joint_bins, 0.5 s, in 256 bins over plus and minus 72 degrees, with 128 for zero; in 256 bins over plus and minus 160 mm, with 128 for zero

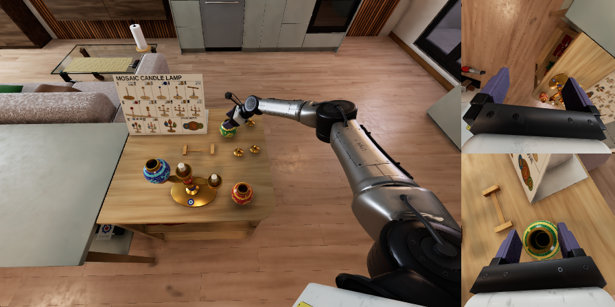R joints 67 52 -92 58 130 -31 122, 672 -439 114, 58 40 -71, 56 -83 0, 65. L joints 116 64 -96 119 108 -99 124, 420 310 445, 0 0 -100, 93 -36 0, 94. Torso joints 397. Base. Camera 212 -46 752, 40 -36 -84, -66 -75 0

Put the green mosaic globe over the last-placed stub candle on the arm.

128 128 128 129 128 128 128 64 128 128 128 128 128 128 128 255 128 128 128 128
